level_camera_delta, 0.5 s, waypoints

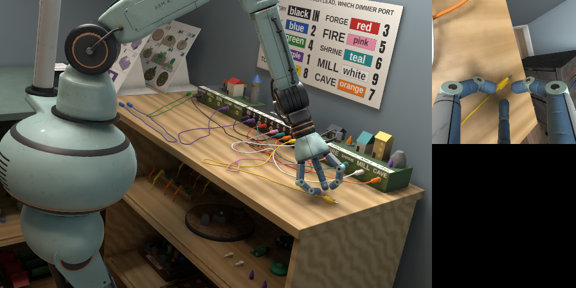R 338 512 1146, 44 82 -37, -23 -30 -93, 27, tips 0 -22 132, 18 10 133, -19 11 132. Base. Camera 539, 4 34 94, 99 -11 0

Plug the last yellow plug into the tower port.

R510521492500503500501t500500500i500500500m500500500 B500500500
